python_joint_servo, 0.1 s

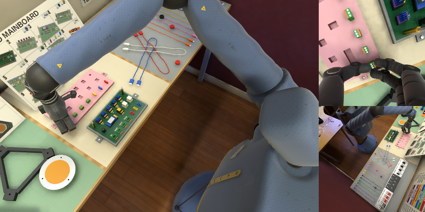R joints 129 -4 -125 86 -55 42 25, 766 186 758, -2 0 -100, -91 42 2, 1, tips 0 -14 159, 15 14 161, -15 6 158. Torso joints 320. Base. Camera 233 352 1618, 27 -44 -85, -83 -56 3
arm.servo_j([2.244, -0.071, -2.180, 1.495, -0.955, 0.735, 0.444])
arm.gripper.move(0.001)
arm.move_thumb(0.000, -0.014, 0.159)
arm.move_index(0.015, 0.014, 0.161)
arm.move_middle(-0.015, 0.006, 0.158)
torso.move(0.320)
base.move(0.000, 0.000, 0.000)

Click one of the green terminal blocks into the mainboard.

arm.servo_j([2.268, -0.065, -2.170, 1.496, -0.970, 0.756, 0.436])
arm.gripper.move(0.000)
arm.move_thumb(0.000, -0.009, 0.156)
arm.move_index(0.015, 0.006, 0.158)
